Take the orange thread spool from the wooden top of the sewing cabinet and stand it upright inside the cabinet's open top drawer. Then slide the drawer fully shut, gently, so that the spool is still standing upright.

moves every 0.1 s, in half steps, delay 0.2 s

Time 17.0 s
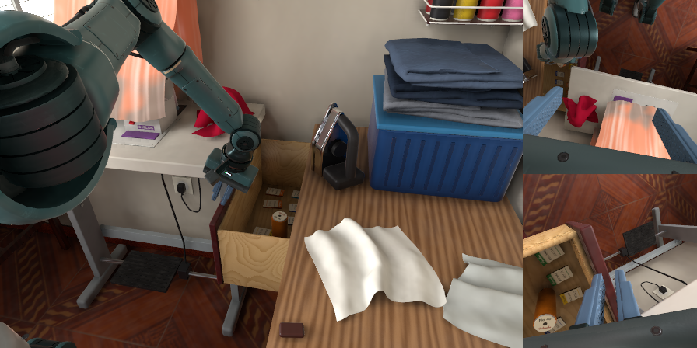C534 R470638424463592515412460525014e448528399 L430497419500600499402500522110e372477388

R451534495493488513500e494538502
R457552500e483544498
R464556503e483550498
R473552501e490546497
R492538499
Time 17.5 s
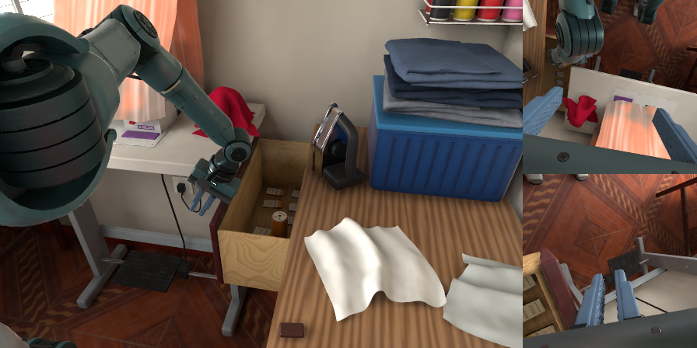C534 R457645422450586503415450519014e446537400 L430498419499600499402500522110e372478387

R512522496
R531508494499498496500
R540502489497492490500
R547500489494484482500
R562500485490480475500
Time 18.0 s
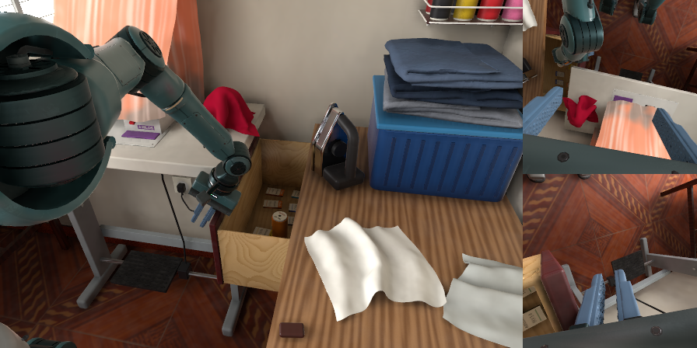C534 R458653422451587502414452518013e446545399 L430497419499600499402500522110e372478388

R565500485489476473500
R563500484489476473500
R562500485488476471500
R562498485488476471500
R562498485488474471500
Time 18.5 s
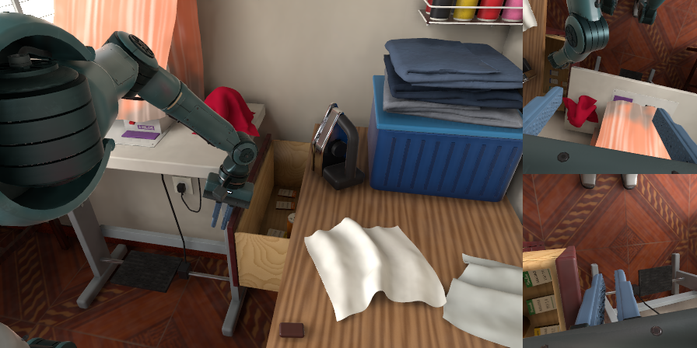C534 R470653418470595488405470506014e444547399 L430498419499600499402500522110e372478388

R560498486488474471500
R560498486489476473500e495508497
R560498486489476473500e502500499
R559498487489476470500e503496500
R554498488489476470500e500500500
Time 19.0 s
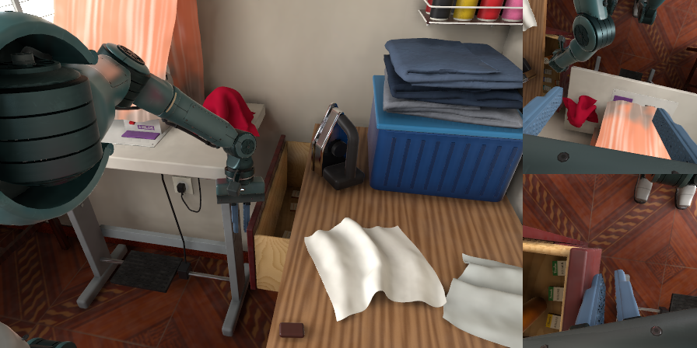C534 R486653414501596473401497484013e440551397 L430498420499600499402500522110e372477388

R551496488489476473500e500504500
R554496488488474471500e499506498
R553494487489474470500e497510500
R553494487489476470500e499512498
R551494488489478473500e500514497
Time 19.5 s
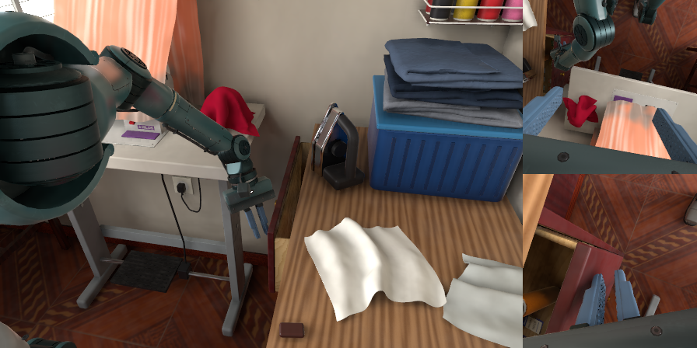C534 R499654410531589467409518462013e440552397 L430498420499600499402500522110e372477388

R547494489491482479500e499514496
R539494492495490487500e506510498
R531496494
R526496495
R523496494
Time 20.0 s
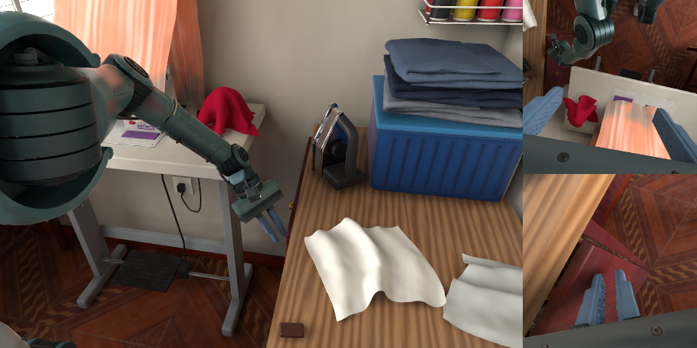C534 R509654407551580467420529447014e440555396 L430498419500600499402500522110e372477388

R518496496
hold
hold
R509496498
R513496497
hold
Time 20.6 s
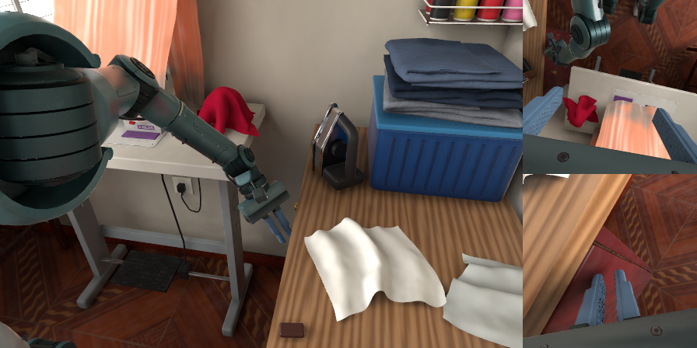C534 R513654407551580467420529447014e443555397 L430498420499600499402500522110e372477388

R512496499500500497500
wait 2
R500494500501500502500
R487492503502500509540
R462488510505500519540
R440488514507500528540
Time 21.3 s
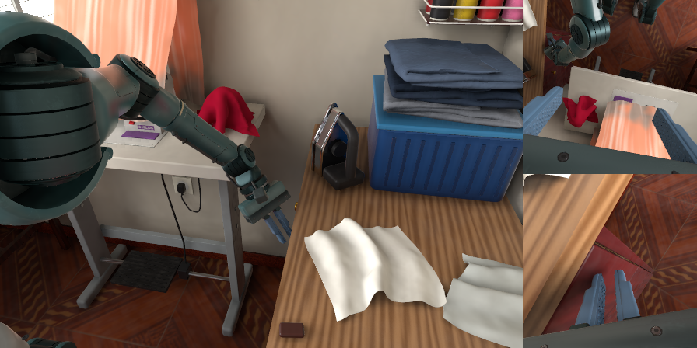C534 R513653407550580467420528447014e443555397 L430498420499600499402500522110e372477388

R435478515507500532540
R438470515509500534540
R441462516509500534540
R447460513507500532540
R457468510504500525540e489468499
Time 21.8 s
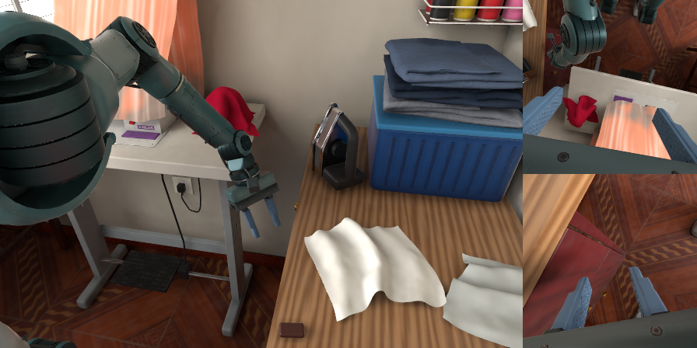C534 R499648410529592473415511448052e445539399 L430498419499600499402500522110e372477388

R472480507504500518540e492484499
R487490503
hold
hold
hold
